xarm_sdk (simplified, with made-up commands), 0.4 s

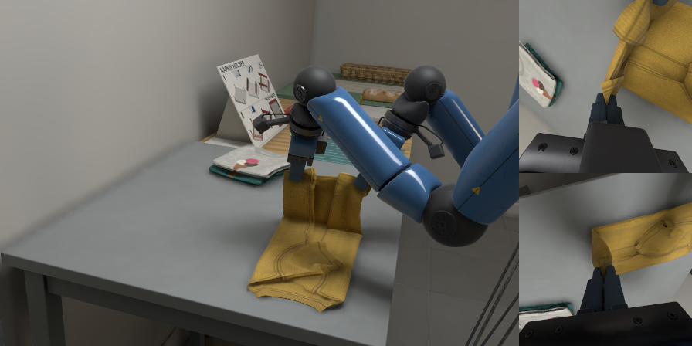R 389 -53 127, 40 9 -91, 0 99 10, 7. L 526 -44 126, 18 -40 -90, -17 89 -43, 5. Base. Camera 314 917 480, 27 -90 -34, -95 -31 6
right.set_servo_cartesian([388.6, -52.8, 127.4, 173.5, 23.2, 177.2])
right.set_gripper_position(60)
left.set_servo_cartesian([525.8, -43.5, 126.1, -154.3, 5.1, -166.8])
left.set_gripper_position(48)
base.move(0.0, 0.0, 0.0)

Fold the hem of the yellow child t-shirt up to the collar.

right.set_servo_cartesian([386.8, -0.8, 135.2, 173.5, 24.1, 177.1])
right.set_gripper_position(50)
left.set_servo_cartesian([524.2, 8.9, 134.3, -148.4, 3.1, -164.4])
left.set_gripper_position(0)
base.move(0.0, 0.1, 0.0)
